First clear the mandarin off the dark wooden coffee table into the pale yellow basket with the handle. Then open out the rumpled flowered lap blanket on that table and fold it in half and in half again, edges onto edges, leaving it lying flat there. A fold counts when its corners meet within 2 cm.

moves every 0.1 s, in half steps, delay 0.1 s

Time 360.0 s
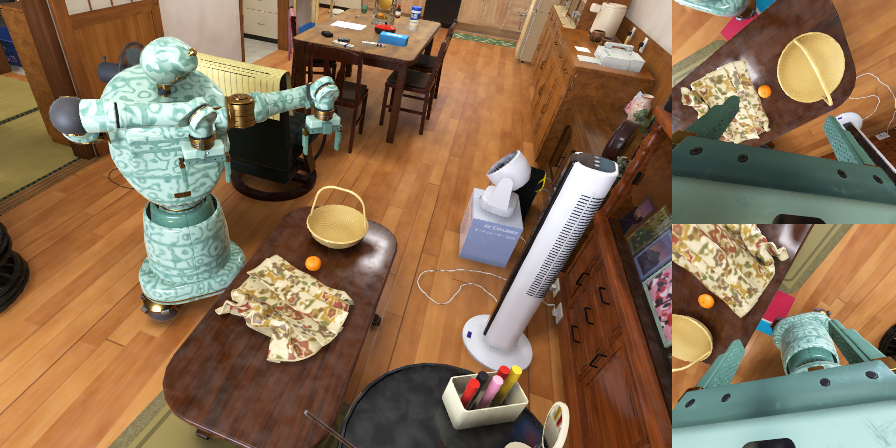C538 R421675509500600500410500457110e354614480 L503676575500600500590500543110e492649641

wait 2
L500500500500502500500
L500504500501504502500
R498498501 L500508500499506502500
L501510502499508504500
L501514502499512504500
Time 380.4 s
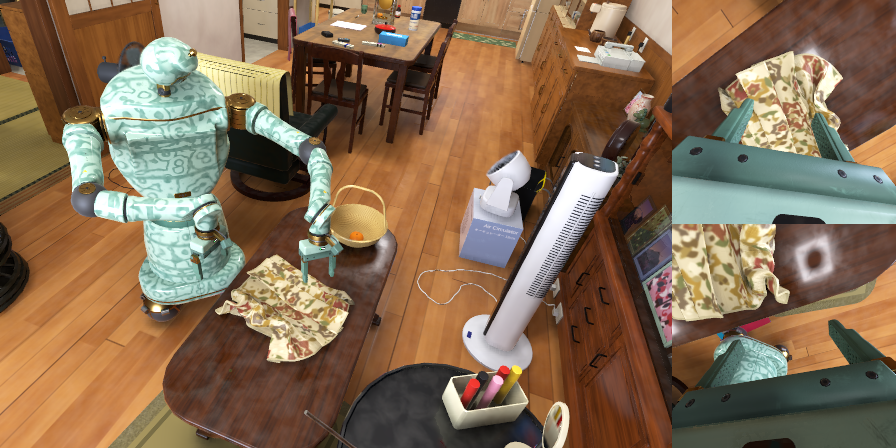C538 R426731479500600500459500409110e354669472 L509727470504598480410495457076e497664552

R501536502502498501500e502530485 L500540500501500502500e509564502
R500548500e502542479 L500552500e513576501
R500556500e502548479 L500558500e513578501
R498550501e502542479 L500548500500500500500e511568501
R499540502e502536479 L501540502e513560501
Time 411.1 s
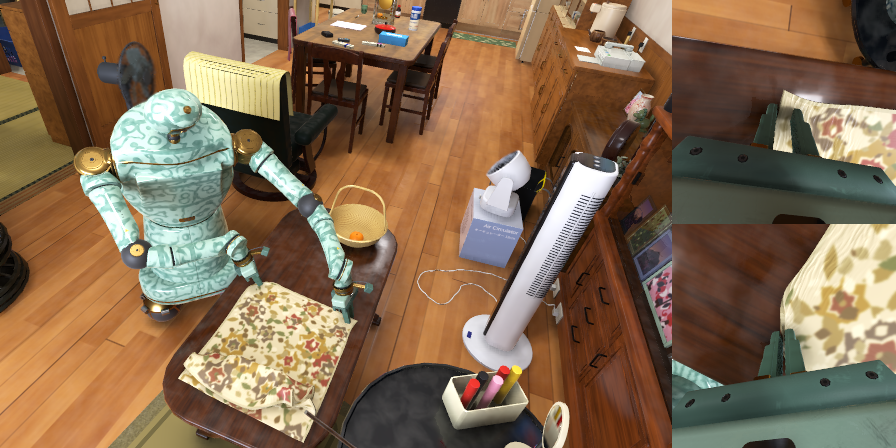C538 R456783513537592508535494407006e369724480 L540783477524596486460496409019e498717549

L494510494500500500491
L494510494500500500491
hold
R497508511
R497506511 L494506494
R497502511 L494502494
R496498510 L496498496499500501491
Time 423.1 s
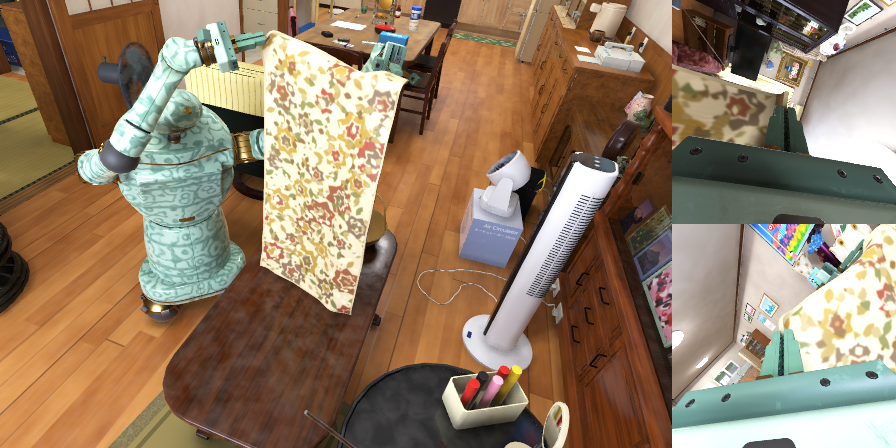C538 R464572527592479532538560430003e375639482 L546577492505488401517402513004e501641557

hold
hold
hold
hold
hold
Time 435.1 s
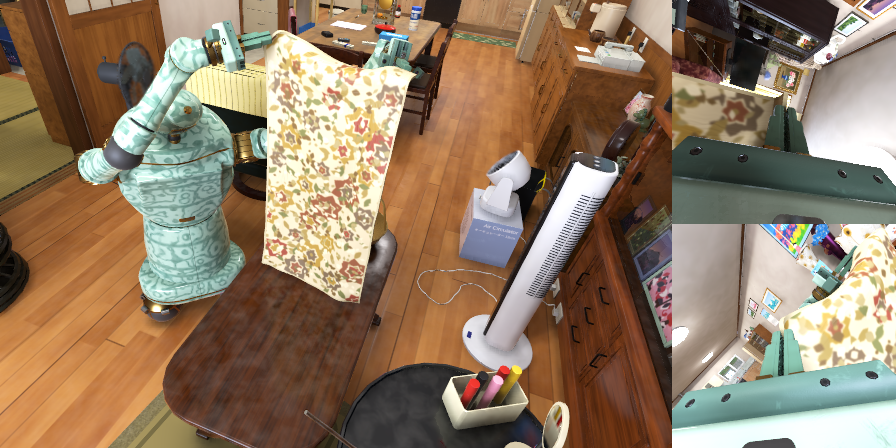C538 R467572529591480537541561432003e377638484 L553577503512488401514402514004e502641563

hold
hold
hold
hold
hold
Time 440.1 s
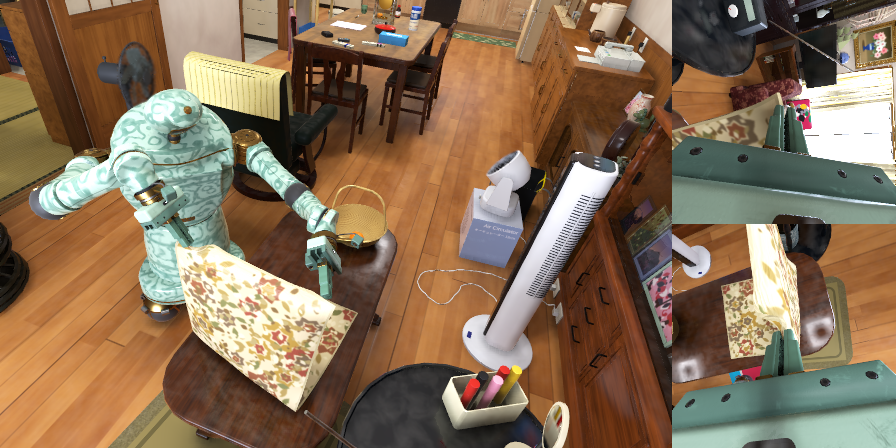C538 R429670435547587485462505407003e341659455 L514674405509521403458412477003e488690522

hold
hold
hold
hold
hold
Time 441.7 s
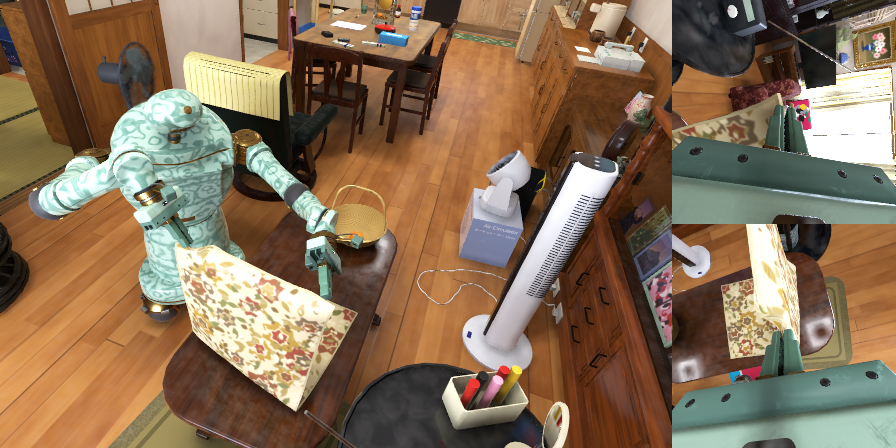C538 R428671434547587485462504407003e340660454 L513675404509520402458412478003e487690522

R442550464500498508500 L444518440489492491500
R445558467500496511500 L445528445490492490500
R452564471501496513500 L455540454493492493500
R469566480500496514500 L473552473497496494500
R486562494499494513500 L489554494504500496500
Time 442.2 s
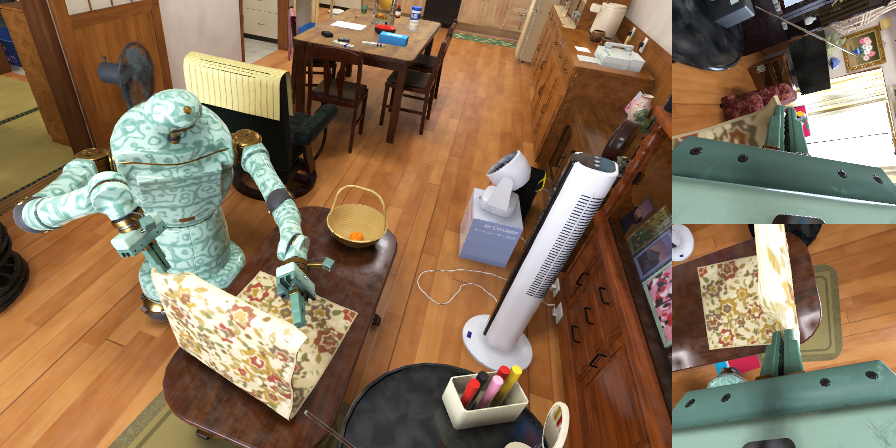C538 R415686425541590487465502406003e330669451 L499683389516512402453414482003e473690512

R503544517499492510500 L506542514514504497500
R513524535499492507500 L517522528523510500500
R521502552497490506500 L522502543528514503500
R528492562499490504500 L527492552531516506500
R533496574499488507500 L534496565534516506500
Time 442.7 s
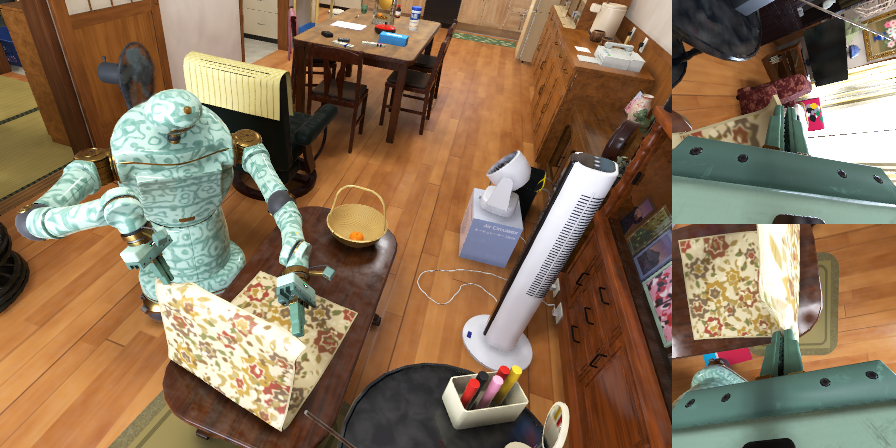C538 R416696430535593488472498404003e330673451 L500692393511526404451417473003e477692514

R538508581499488510500 L538506578532512504500
R542518588501486513500 L543518589534506503500
R542528594501486516500 L547528596534504503500
R543534595501486516500 L549534601534504503500
R543540595501484516500 L549544601532504504500
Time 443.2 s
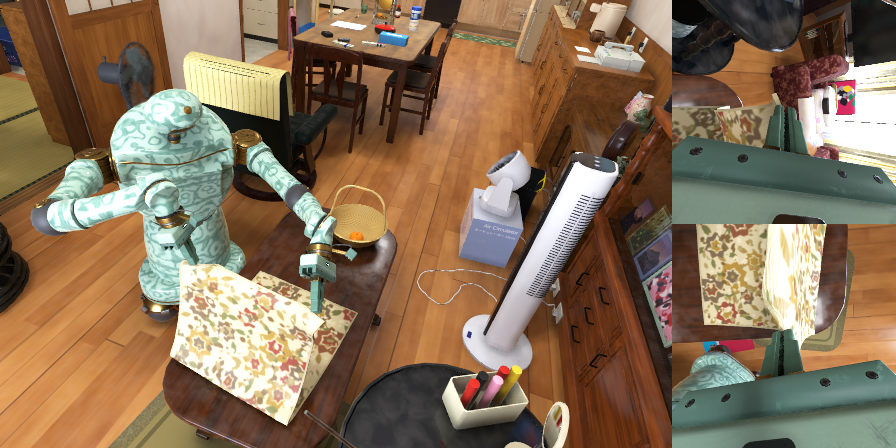C538 R426700452528596491483495402003e341670452 L510696413501553415452426453003e490692525

R542550591503484514500e566516516 L546552595530504504500
R540558587501486513500 L543560592524506504500
R538562584501486513500 L543562589521506504500e538520558
R538562584503486511500 L542564588521506504500
R535568578501484510500 L540568584521506504500
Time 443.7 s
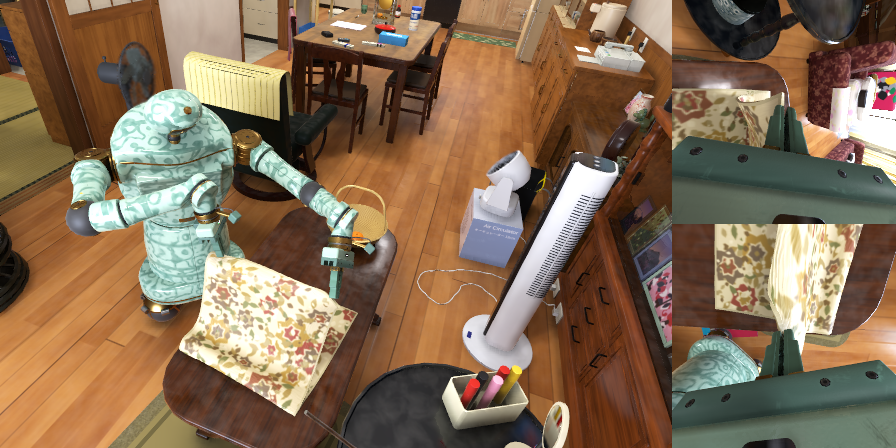C538 R437714475517598494497495400003e359673457 L522711438495572431453437438003e501698539

R532574575500482508500 L538576578520504506500
R528580571499478507500 L535584570520498506500
R524586567500474506500 L532588564520496506500
R521588564500472506500 L532592558518494504500
R519590562499474504500e535572538 L529592555518494504500
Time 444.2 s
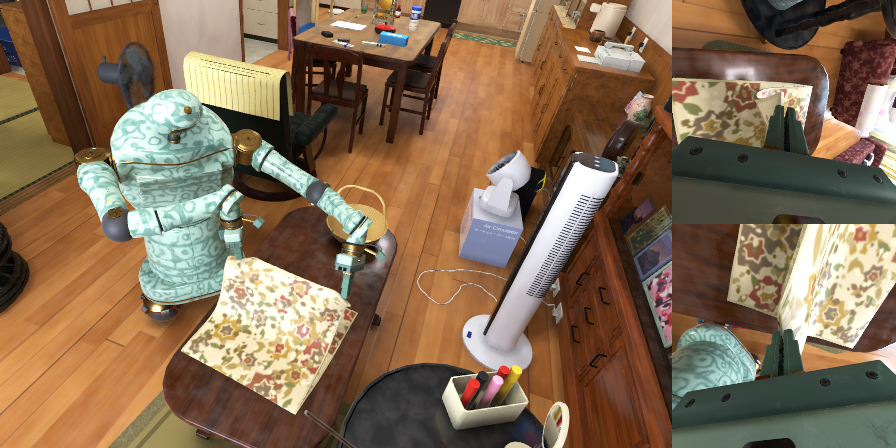C538 R445735494510599496516495401003e373685465 L531733457490583444455447428003e505704550

R519586557499478504500 L529588553516494504500
R517580551500484503500 L525582548511496503500
R515574544501490501500 L522572543506498500500
R514568540 L520564537
R511556531500498500500 L517552531
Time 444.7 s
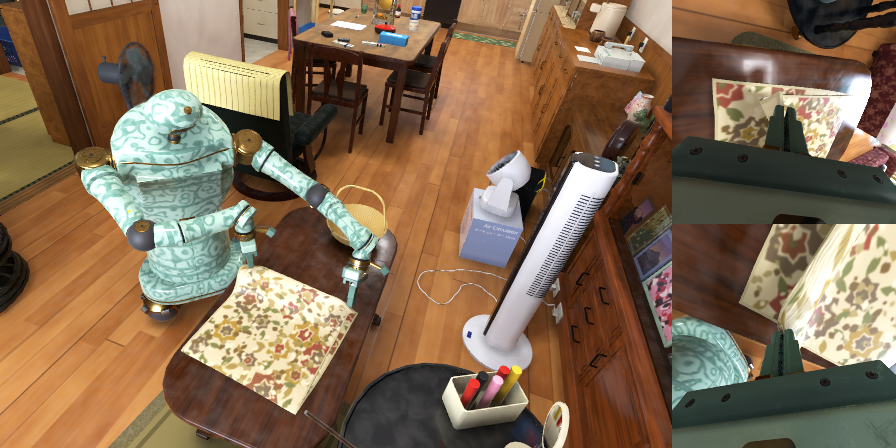C538 R450758509508600497533495406004e381701476 L538757470489588454461454421003e504711555

R507542524 L513538524
R503522514 L507518516
hold
hold
hold
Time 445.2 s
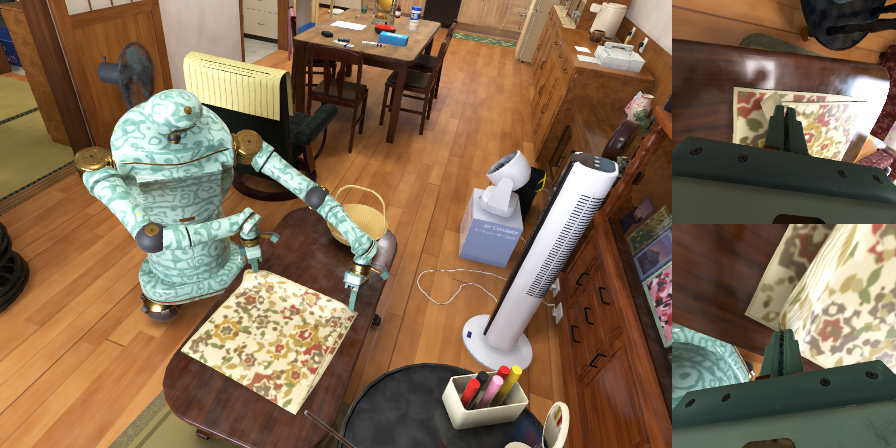C538 R452767513509600497534494406004e383707481 L540766475490588454461454420003e504714559

L501496501500500500500
hold
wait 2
R494480494 L496476490
R490460482501502501500 L490454476500502500500
R487442470501504501500 L483434463499504499500
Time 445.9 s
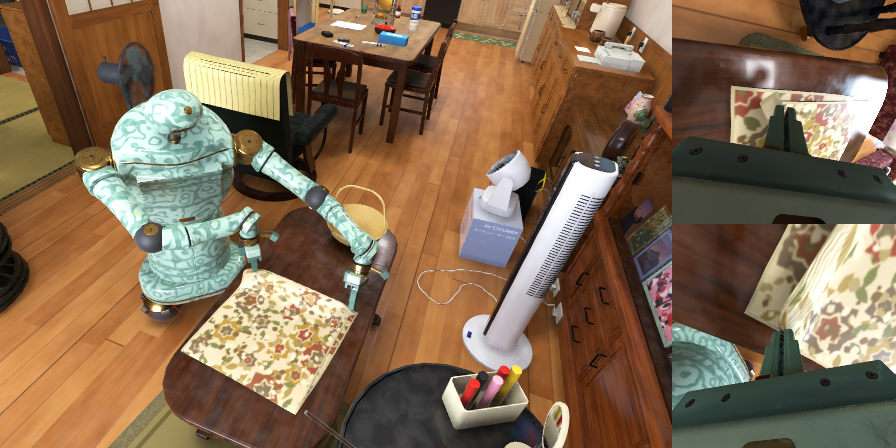C538 R452764512509600497534494406004e383706480 L539764473489588454461454420003e504714558

R485428462501506501500 L479424456497504497500
R483418455501512501500 L478414452494504497500
R483414449501518499500 L478406449489504497500
R483410443501522499500 L478402446484506496500
R481408438501524499500 L478398443482506493500e502464476
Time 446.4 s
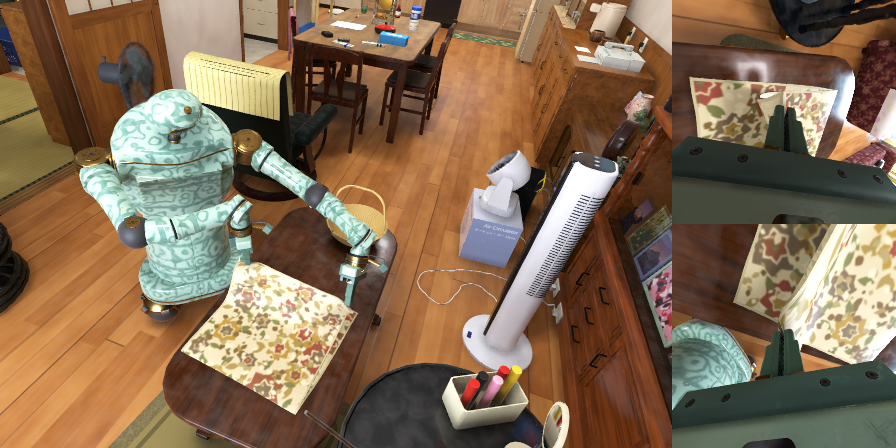C538 R448744500510599497523495403003e378694471 L534743460489586450457451424003e504707550

R478410438501524496500 L476398442480504494500
R476412436500524494500 L474402439480504494500
R475418432500522494500 L472410432480502494500
R472422426500518492500e449464471 L469414423480498494500
R468426425499516490500 L467418421479494493500
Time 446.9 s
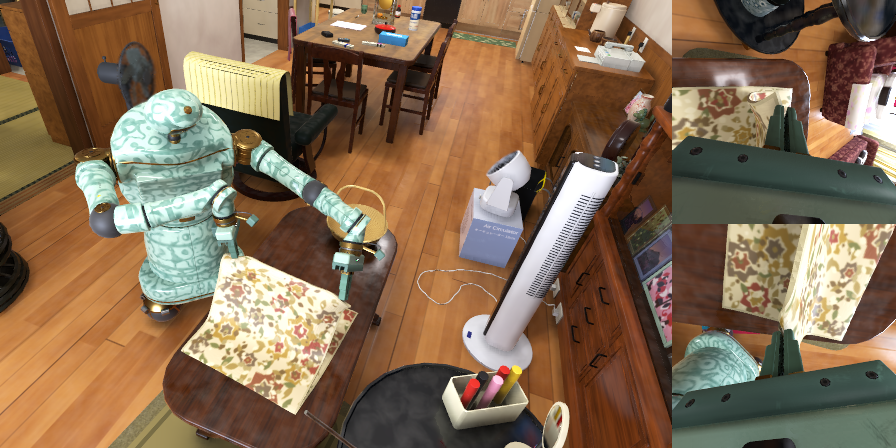C538 R443721481514599496502495400003e368677462 L527718442492576436452441435003e502698541

R467428423499514490500 L465422419477494494500
R468428425499514490500 L467424421477494494500
R468432425499514490500 L468426422477494494500
R469434429499514490500 L471430425475496494500
R474438436497512489500 L472434432473498496500
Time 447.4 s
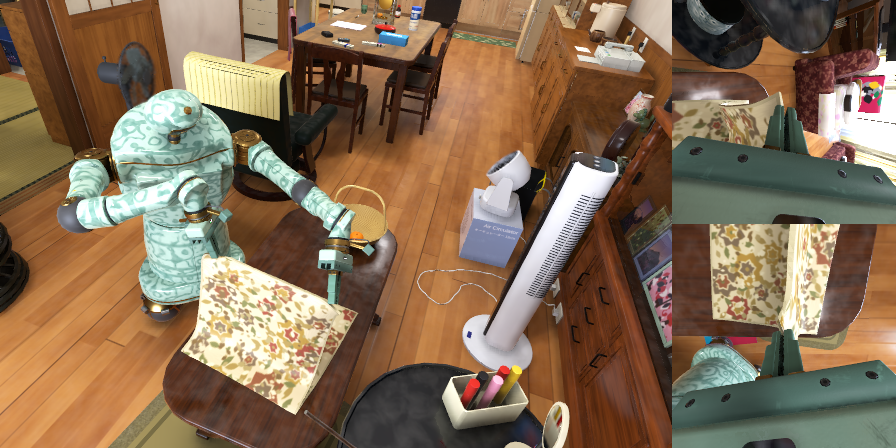C538 R435702460523597493489495401003e353669456 L518699420499563422452432445003e493689527

R481452452499508490500 L481450452477498497500
R490470473500506494500 L492468472487498499500
R504498504500500500500 L506498503500500500500
R507508516 L507506516
L504506510
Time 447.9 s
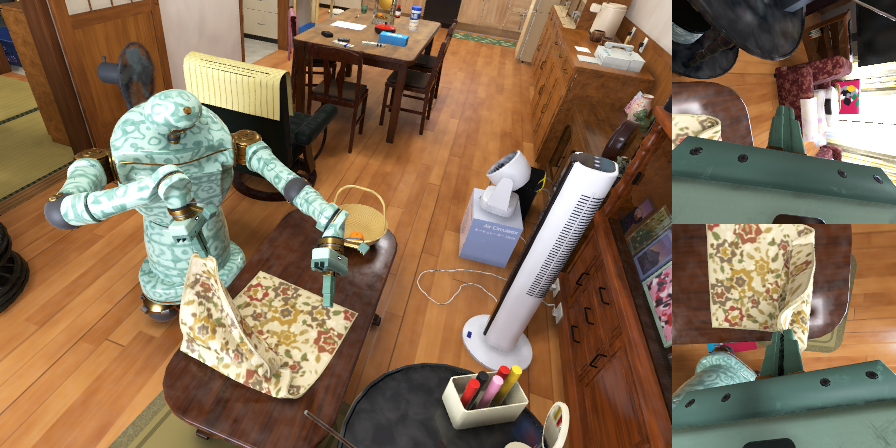C538 R432695453528596491484496401003e348666454 L516691413501554416451427453000e488684521

hold
R499498501
L500498503
hold
hold
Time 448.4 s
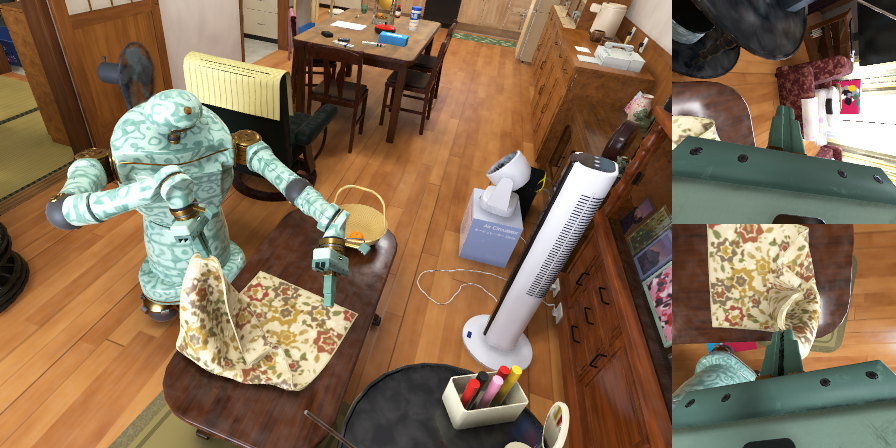C538 R433695453528596491484496401003e348666454 L516691413501554416451427453000e489685522

hold
hold
hold
hold
hold
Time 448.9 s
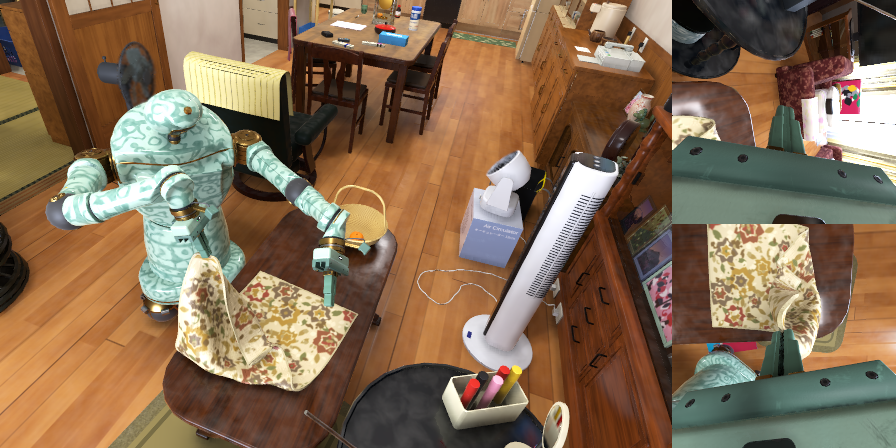C538 R433695453528596491484496401003e348666454 L516691413501554416451427453000e489685522

hold
hold
hold
hold
hold
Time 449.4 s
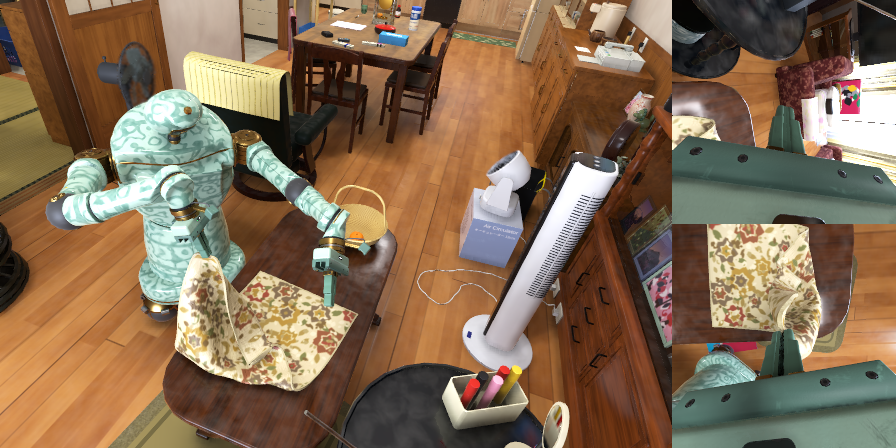C538 R433695453528596491484496401003e348666454 L516691413501554416451427453000e489685522

hold
hold
hold
hold
hold
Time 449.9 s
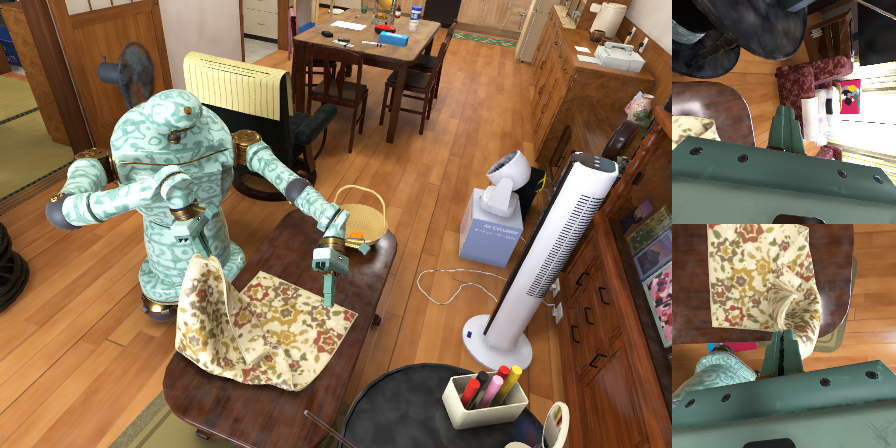C538 R433695453528596491484496401003e348666454 L516691413501554416451427453000e489685522

hold
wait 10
R504518504501500501500 L507514518506498497540
R508544506501498504500 L515534538514496494540
R514566509500496506500 L522556554521494493540
R515578510503496506500 L525564565527494493530
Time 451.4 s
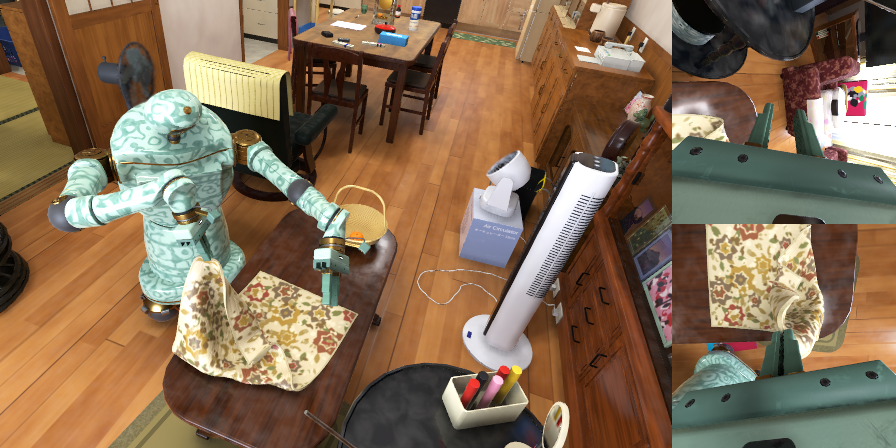C538 R434700453526596492485496401003e349669454 L518695417503558419450430448040e491688525

R517586511503494506500 L529570572531494492500
R518590513501494507500 L531572574531492489500
R518590513501496507500 L531572577530492490500
R517588511503496506500 L531572577531492492500
R517584511503494506500 L526570572530494493500
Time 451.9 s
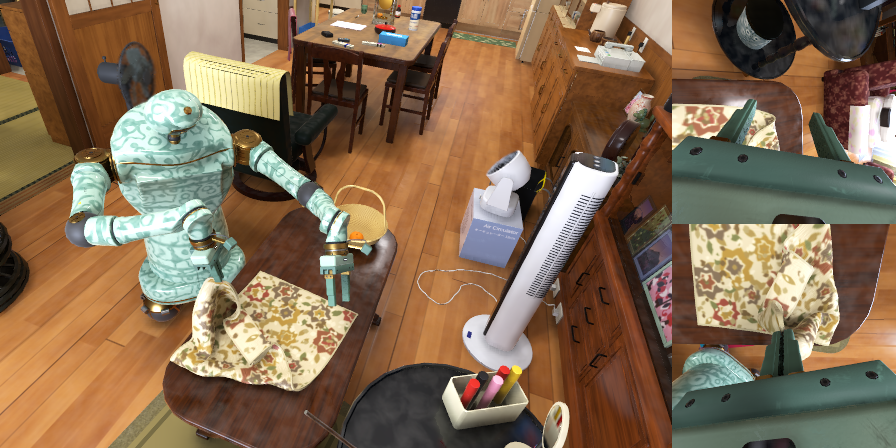C538 R438724456521598495490497401003e355682456 L526714436514577438450451429070e499696535

R517578514501494504500 L524570569528496495500
R514570517500494503500 L522566565525496497500
R513568518500494503500 L519562562523496500500
R513566518500492503500 L517562560521496502500
R514562517501492501500 L517562557521496502500
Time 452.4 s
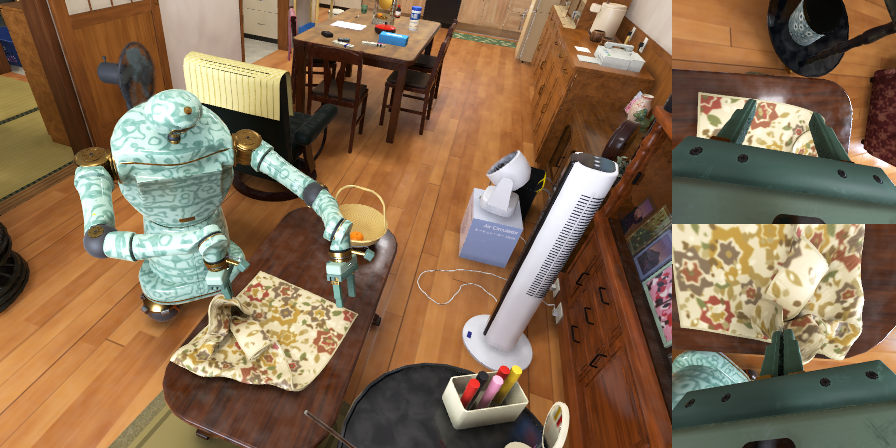C538 R443745460516599498495498400003e361695459 L532733454519589459452472417070e503702544

R513564518501494501500 L517564560521498502500
R513564518500494500500 L515562558520498500500
R513562518500494500500 L515558558520496500500
R513560518499494501500 L515556555518496502500
R510550516499494501500 L512548547516498502500
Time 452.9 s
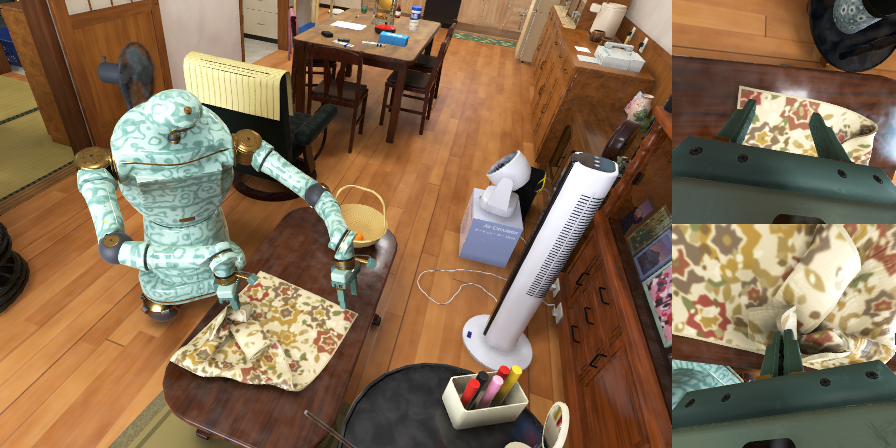C538 R447763465515599500502499400003e365705465 L536751470520595477455488411070e504707551

R508536511500496500500 L510534535513498501500
R503518506 L504516518
R500504503500498500500 L500504506
hold
hold
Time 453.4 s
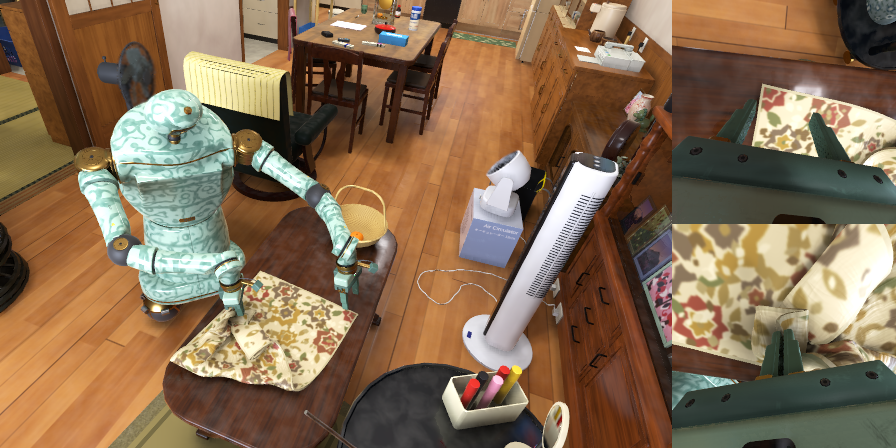C538 R448772468514599500505499400003e368710468 L538759477519597486456496410070e504709553

hold
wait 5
R500500500500500500540
R500500500500500500540
R499498501500500500540
R499498501500500500535
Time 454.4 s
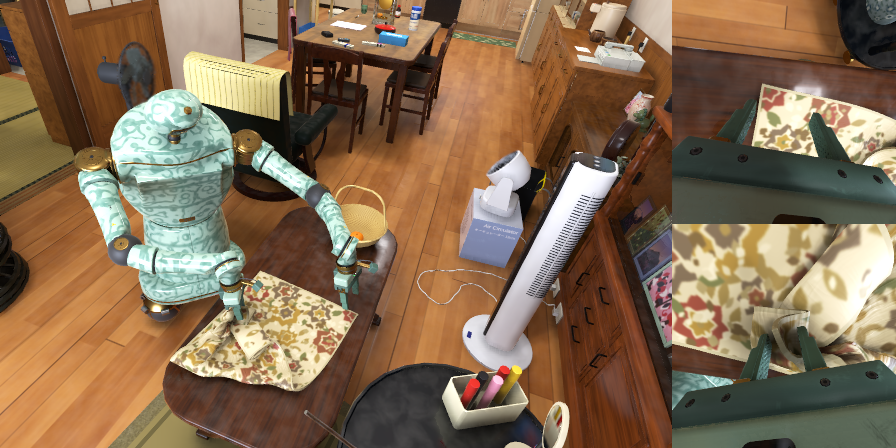C538 R448772468514599500505499400045e368710469 L538759477519597486456495410070e504709553

hold
hold
hold
hold
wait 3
R500474500
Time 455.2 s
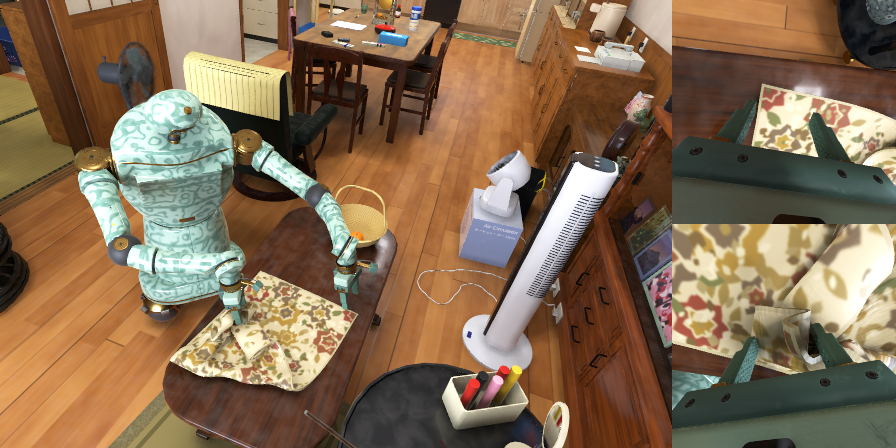C538 R448772468514599500505499400071e368710469 L538759477519597486456495410070e504709553

R500450503
R501438513500498497500
R504440530500496494500
R508456554500492492500
R511476576501488490500
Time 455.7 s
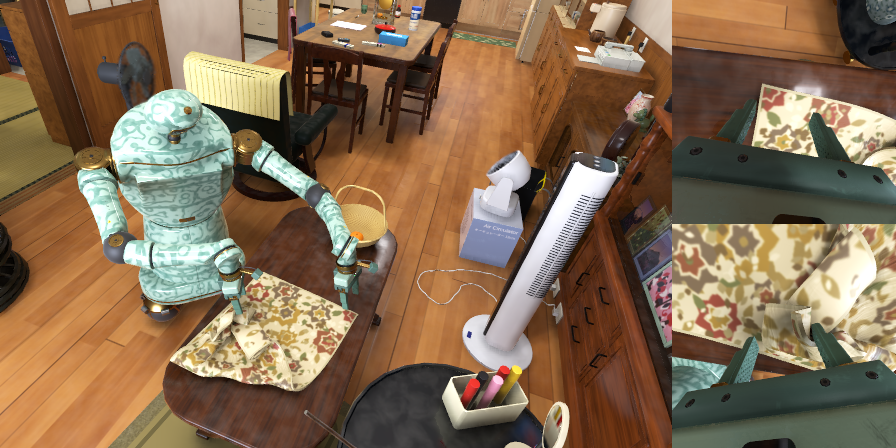C538 R449760471516599500506499400071e367705466 L538759477519597486456495410070e504709553

R514494593501486487500
R515502601502484484500
R513504602502484484500
R515504601502484484500
R515504601502484484500
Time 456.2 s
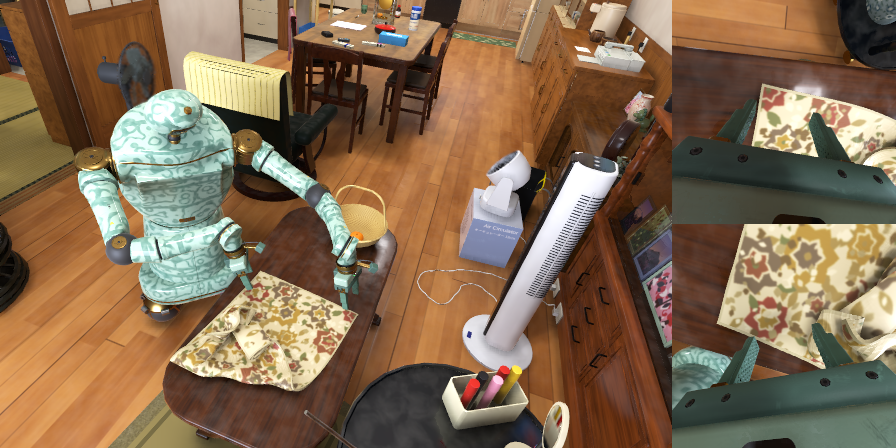C538 R452758495528596504519498402071e368709468 L538759477519597486456495410070e504709553

R512502595500486486500
R509500581500488486500
R508502562501490490500
R505500534501494496500
hold
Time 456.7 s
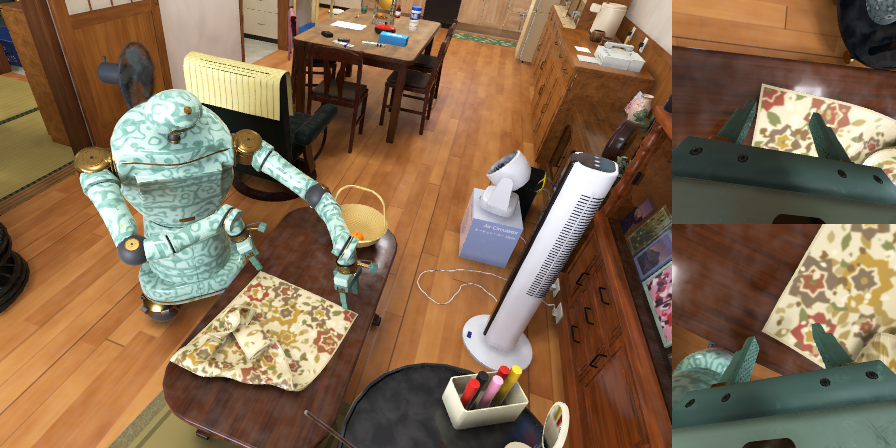C538 R455758518539591509531496405071e372714474 L538759477519597486456495410070e504709553

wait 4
R500500500
hold
R500500500
hold
hold
R501524507 L499524504
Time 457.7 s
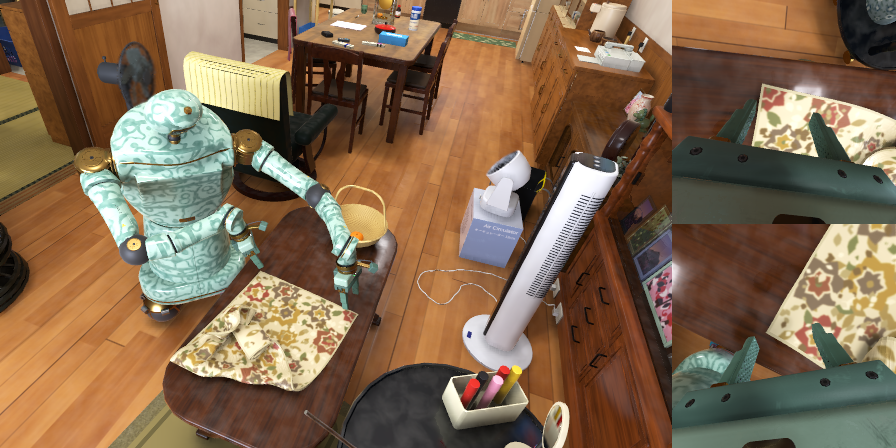C538 R455759519540591509532496405071e372715475 L538759477519597486456495410070e504709553

R504552513 L500550508
R507574518 L500574511
R507582518499498499500 L499582510
R504574513 L497576508
R501562507 L497562506
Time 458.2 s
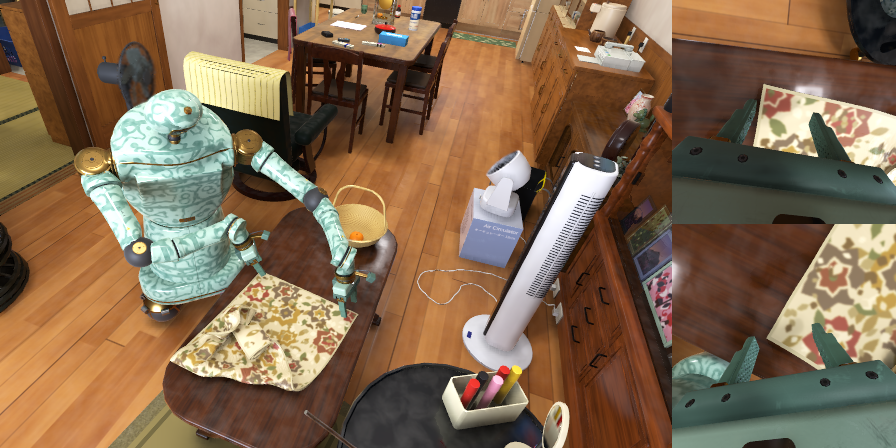C538 R457773522540591509532496405071e372723480 L538774479519597486456496410070e502714554

R500542503 L500540503
R499526501 L499524501
R499512501 L500510500
hold
hold
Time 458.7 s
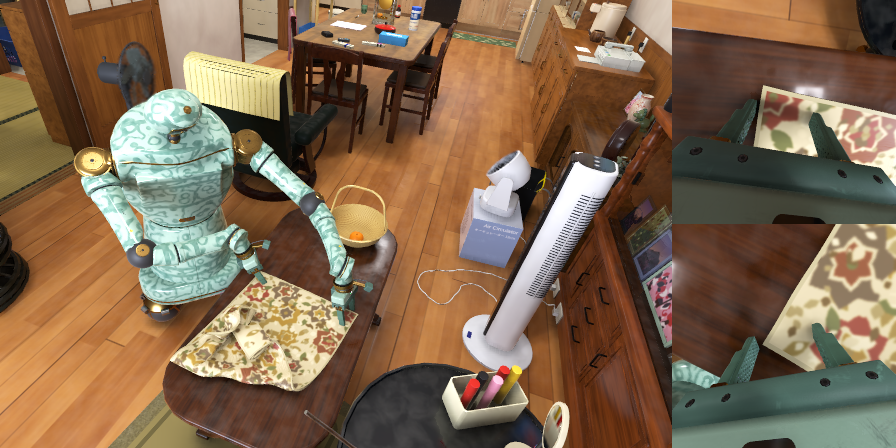C538 R457783523540591509532495406071e371727484 L538783480519597486456495410070e499718552

R500506500501500501460 L500504500501500499490
R500506500501500501460 L500502500503500500490
R500506500501500501460 L500502503503500500490
R496506504503500503490 L501504504501500499490
R497508506503500503490 L503504503501500499490
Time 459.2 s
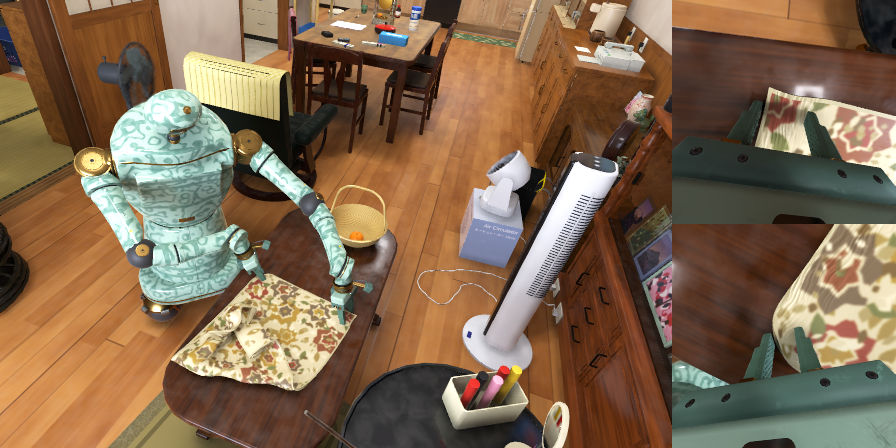C538 R458783522541591509532495406028e371727484 L538783479518597485456495410052e499718552

R499508504501500501490 L503504503501500499490
R497508506501500501490 L503504503501500499490
R496508504503500503491 L503504503501498499490
R496508504503500503494 L503504503501498499490
R497508503503500503494 L501504501503500500490
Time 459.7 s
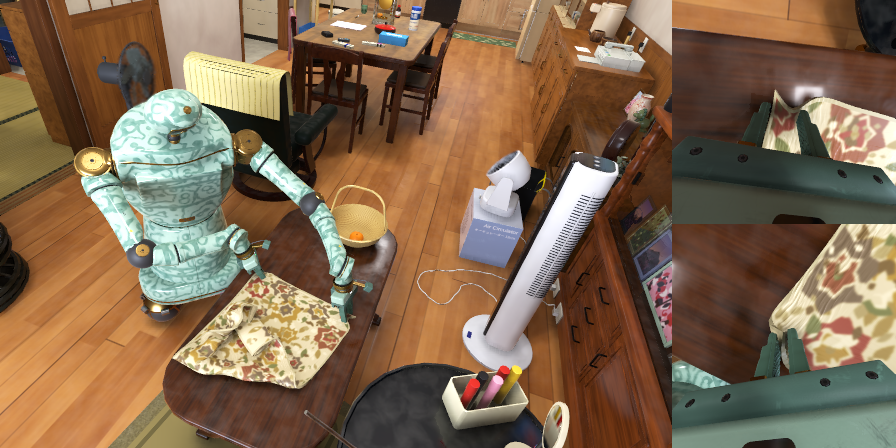C538 R458783523541591509532495406012e371727484 L538783479519597485456495410033e499718553

L501504501503500500490
L500504503501500499490
R497508503 L500504503501500499490
L501506501501498499490
L501506501501498499492
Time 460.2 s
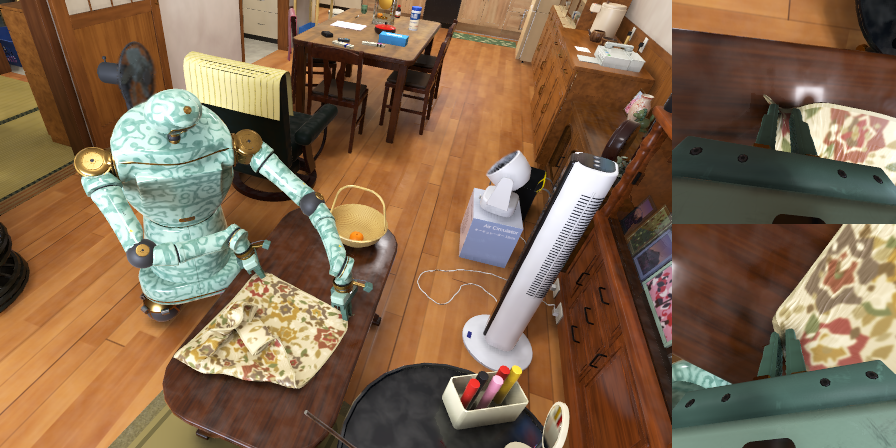C538 R457783523540591509532495406007e371727484 L538783479519597486456495410012e499718552

L503504503500500500494
L503506503501500501495
hold
L501506501501500499500
hold
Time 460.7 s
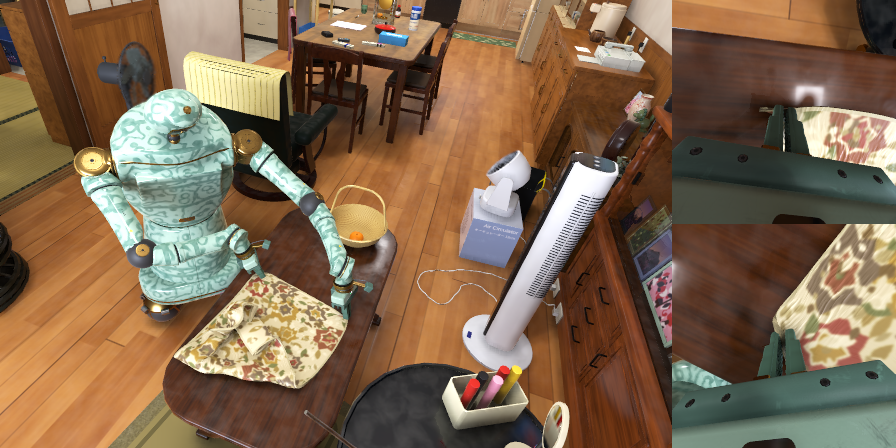C538 R457783523540591509532495406006e371727484 L538783480518597486456495410005e499718552

L501506501500500500490
hold
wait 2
R499504501 L501502501
R499502501 L501498501
R499496501 L501494501e506492503
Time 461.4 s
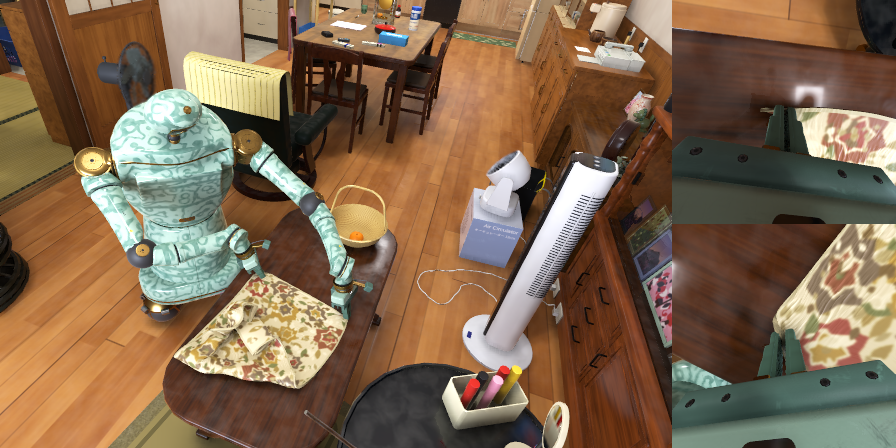C538 R457783523540591509532495406006e371727484 L538783479518597486456495410003e499718552

R499492501 L501490501
R499488501500500500490 L501486501
R497486503 L501486501
R499488501 L501488501
R499490501 L500490500
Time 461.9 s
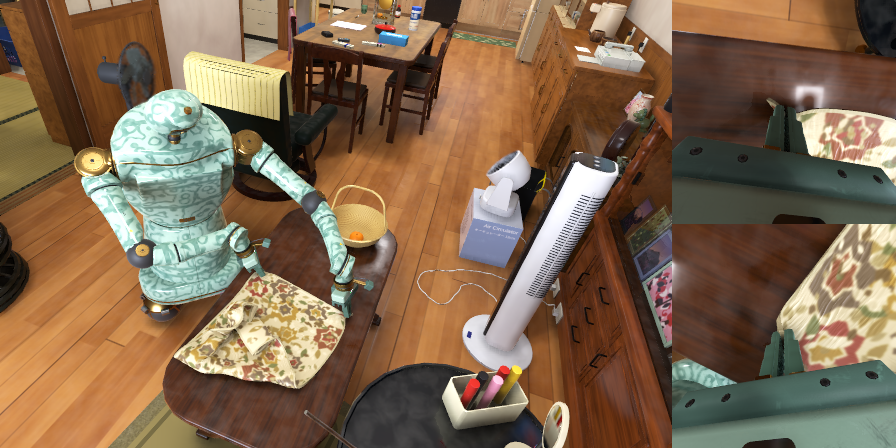C538 R457781523540591509532495406004e371726483 L538781480518597486456495410003e501716553

hold
hold
hold
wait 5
R499478496500502503500 L503480500499498501500
R499456487500506508500 L504458499497498506500
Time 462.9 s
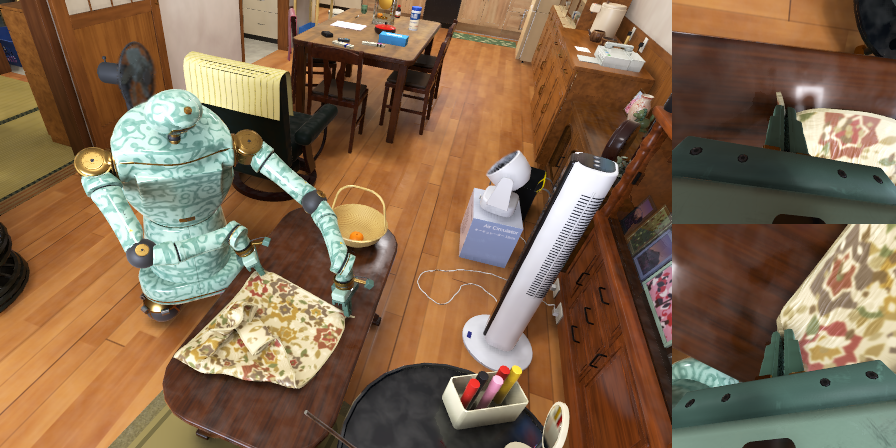C538 R457780523540591509532495406004e371726483 L538779480518597486456496410003e501716553

R502436482499508513500 L507436499494498508500
R503424477497510514500 L509426497491496511500
R503418475497510514500 L509420497493496513500
R502416473497510514500 L510418496493496513500
R500414472497512514500 L509416494491494511500
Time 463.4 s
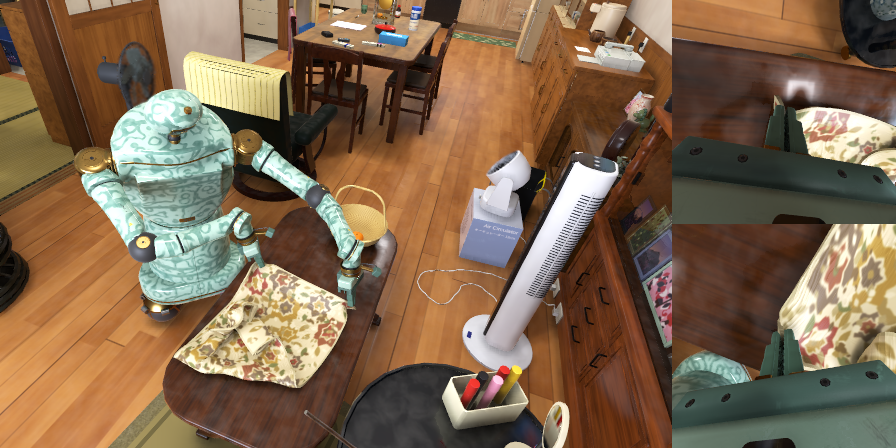C538 R458763518531595505526497403004e377715479 L540763479511598481459487410003e505710555

R499412470496512513500 L506414492491494511500
R493412465497514508500 L497414480487496510500
R488410459499516501500 L490412470484496507500
R480408455499518496500 L483410460483494506500
R476406450497520494500 L479408453480494503500
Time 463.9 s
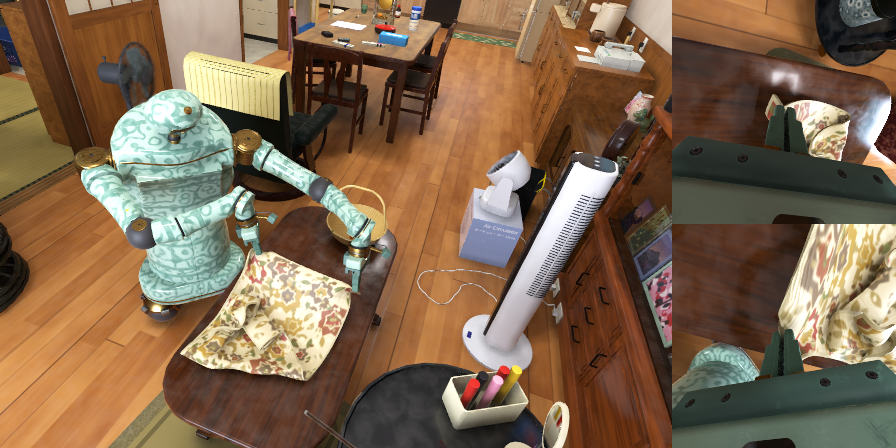C538 R457739508524597499514496401004e381696473 L540741475503596471465474410003e507702554

R475406449499522493500 L478408449477494503500
R476404448499522493500 L478408449477492503500
R475406446499522493500 L476408450479492504500
R473406448499520493500e463442477 L476406450477494503500
R475402452500520489500 L480406455476494504500e496466482
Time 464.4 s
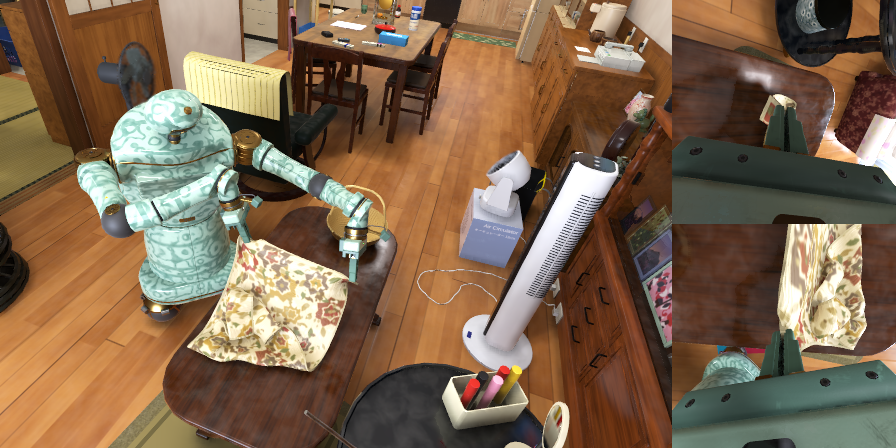C538 R451714494530595493494494400004e372678464 L534717461502589454472456415003e506694548

R478400457500518486500 L482404459475494505500
R483396466500516480500 L483400469472492505500
R485394470502514476500 L486396472469492508500
R486392474502512476500e466466491 L489394474467494510500
R487390476503510475500e469466494 L489394477467494510500
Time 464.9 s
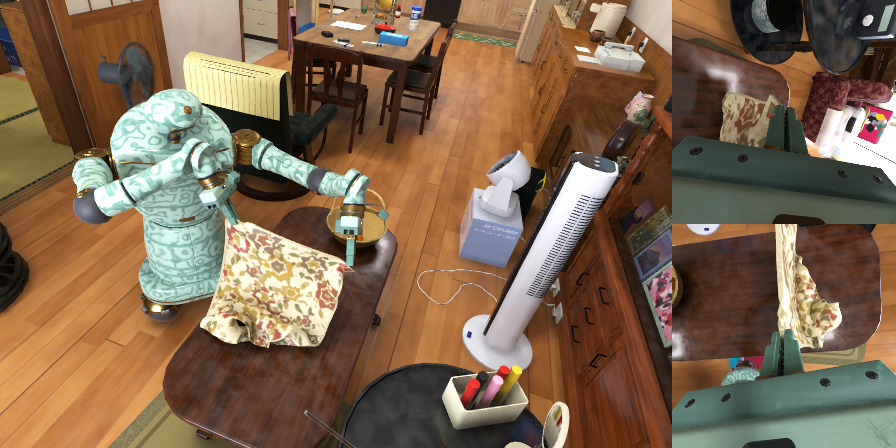C538 R446687482543590488478497402004e361664460 L530690450502575434480435426003e506686544

R487390476502510473500e469464497 L490394479467492510500
R486390477502512473500e469462500 L490392482467492510500
R489388486503510472500e477468503 L493390487465492510500
R494390494504506470500 L497392494466492511500
R503390506506502469500 L503390506469494511500
